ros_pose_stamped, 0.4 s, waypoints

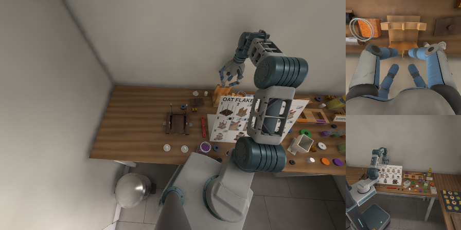R 654 227 157, 0 0 -100, 22 98 0, 41, tips 0 -30 157, 30 0 157, 0 30 157, -30 0 157. Base. Head 34 62. Camera -6 200 758, 39 26 -88, 56 -83 0
pose: {position: {x: 0.6542, y: 0.2273, z: 0.1565}, orientation: {x: 0.110, y: 0.994, z: 0.000, w: 0.001}}
gripper: {position: 0.0413}
thumb: {thumb_x: 0.0000, thumb_y: -0.0300, thumb_z: 0.1571}
index: {index_x: 0.0300, index_y: 0.0000, index_z: 0.1571}
middle: {middle_x: 0.0000, middle_y: 0.0302, middle_z: 0.1571}
ring: {ring_x: -0.0300, ring_y: 0.0000, ring_z: 0.1571}
base: {forward: 0.0000, left: 0.0000, turn_left: 0.000}
head: {pan: 0.592, tilt: 1.081}

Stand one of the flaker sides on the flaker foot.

pose: {position: {x: 0.6550, y: 0.2274, z: 0.0963}, orientation: {x: 0.110, y: 0.994, z: 0.002, w: 0.004}}
thumb: {thumb_x: 0.0000, thumb_y: -0.0303, thumb_z: 0.1571}
index: {index_x: 0.0303, index_y: 0.0000, index_z: 0.1572}
middle: {middle_x: 0.0000, middle_y: 0.0306, middle_z: 0.1572}
ring: {ring_x: -0.0303, ring_y: 0.0000, ring_z: 0.1572}
